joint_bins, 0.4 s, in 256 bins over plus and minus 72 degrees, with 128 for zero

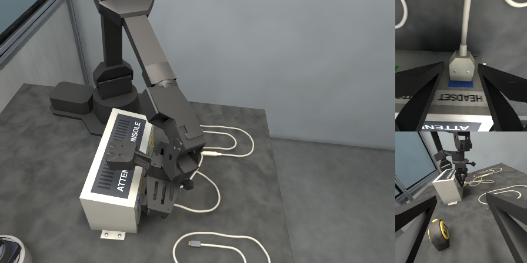R joints 27 17 121 96 76 58, 322 -116 154, -23 97 -10, 94 19 -27, 66. L joints 51 12 105 16 73 -130, 243 162 76, -32 -4 -95, 10 -99 0, 45. Camera 331 -133 612, -2 69 -72, 98 15 11

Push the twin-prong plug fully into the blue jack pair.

128 128 128 128 128 128 255 128 128 126 128 131 128 216
